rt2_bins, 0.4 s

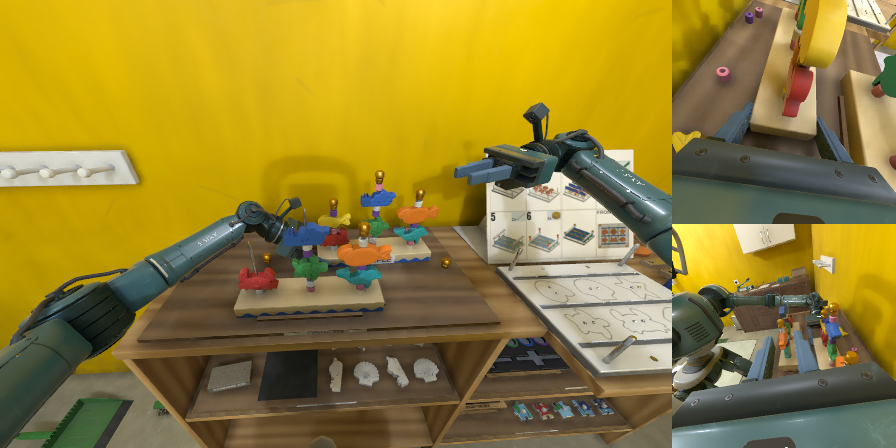R 511 -271 272, -14 98 -15, 99 15 0, 27. L 597 6 32, 4 -82 -57, -100 -4 0, 80. Base. Camera 120 -5 409, 85 -4 -52, -5 -100 0

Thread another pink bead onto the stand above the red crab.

0 128 128 128 128 128 128 192 125 128 128 129 128 126 93 128 128 128
